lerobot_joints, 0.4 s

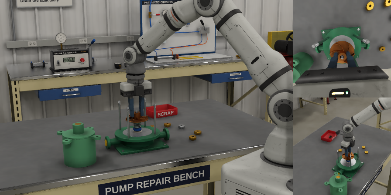R joints -12 36 91 0 54 31, 630 122 127, 0 0 -100, -32 -95 1, 27. Torso joints 569. Camera -557 1069 544, 74 -63 -23, -65 -76 -2
{"j1.pos": -12.1, "j2.pos": 35.6, "j3.pos": 90.8, "j4.pos": -0.3, "j5.pos": 53.8, "j6.pos": 31.2, "grip.pos": 25, "t1.pos": 569.1}

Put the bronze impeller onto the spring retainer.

{"j1.pos": -12.1, "j2.pos": 35.6, "j3.pos": 90.7, "j4.pos": -0.3, "j5.pos": 53.9, "j6.pos": 31.2, "grip.pos": 40, "t1.pos": 569.0}
